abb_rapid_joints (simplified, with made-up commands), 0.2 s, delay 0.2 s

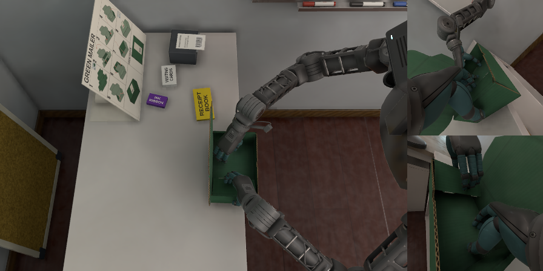R joints 40 24 -45 97 44 -72 2, 568 -44 797, 1 0 -100, 71 71 0, 42, tips 13 17 124, 21 74 125, 4 75 125, -12 75 121. L joints 33 37 -34 104 71 -64 -56, 560 112 839, 39 -11 -91, -6 99 -15, 58, tips 15 -11 124, 21 -86 125, 4 -82 125, -12 -82 122. Torso joints 246. Base. Camera 662 544 2147, 0 -44 -90, -100 0 0
T_ROB_R: MoveAbsJ [39.9,23.9,-44.8,97.1,44.1,-71.6,1.6], v10, fine, tool0;
T_ROB_R: g_MoveTo 42.3;
T_ROB_R: Set_thumb [13.3,17.4,124.4];
T_ROB_R: Set_index [21.4,74.5,125.4];
T_ROB_R: Set_middle [4.0,74.9,125.0];
T_ROB_R: Set_ring [-12.3,74.9,121.3];
T_ROB_L: MoveAbsJ [33.4,37.2,-34.2,104.4,71.4,-63.6,-55.5], v10, fine, tool0;
T_ROB_L: g_MoveTo 57.8;
T_ROB_L: Set_thumb [14.7,-11.3,124.5];
T_ROB_L: Set_index [20.8,-85.8,125.1];
T_ROB_L: Set_middle [3.9,-82.4,125.3];
T_ROB_L: Set_ring [-12.4,-82.2,121.5];
Set_torso [245.7];
Set_base [0.0,0.0,0.0];

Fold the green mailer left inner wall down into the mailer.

T_ROB_R: MoveAbsJ [38.4,24.2,-45.4,97.2,43.3,-70.4,1.8], v50, fine, tool0;
T_ROB_R: g_MoveTo 40.9;
T_ROB_R: Set_thumb [19.4,20.3,125.3];
T_ROB_R: Set_index [21.6,77.1,126.0];
T_ROB_R: Set_middle [4.0,74.8,125.0];
T_ROB_R: Set_ring [-12.4,74.7,121.2];
T_ROB_L: MoveAbsJ [31.7,37.8,-34.5,103.5,70.0,-59.9,-61.2], v80, fine, tool0;
T_ROB_L: g_MoveTo 51.1;
T_ROB_L: Set_thumb [14.8,-16.8,124.4];
T_ROB_L: Set_index [20.5,-84.7,125.2];
T_ROB_L: Set_middle [4.4,-82.0,125.3];
T_ROB_L: Set_ring [-12.4,-74.3,121.5];
Set_torso [244.7];
Set_base [0.1,0.0,0.0];
